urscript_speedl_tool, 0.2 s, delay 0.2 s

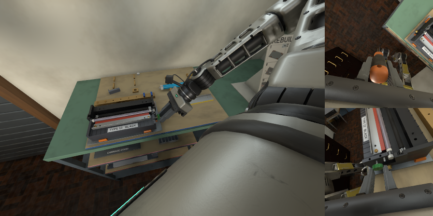R -2 366 249, -66 70 -27, -21 18 96, 21. L -378 131 7, 0 100 0, 79 0 61, 33. Base. Head -38 51. Camera 419, 0 78 63, 100 0 0

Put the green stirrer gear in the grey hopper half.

speedl(in_tool([0.015, 0.000, 0.016, 0.00, 0.00, 0.00]), a=5) # right
rq_move(254) # right
speedl(in_tool([0.000, 0.000, 0.000, 0.00, 0.00, 0.00]), a=5) # left
rq_move(254) # left
set_base([0.000, 0.000, 0.00])
set_head([0.00, 0.00])
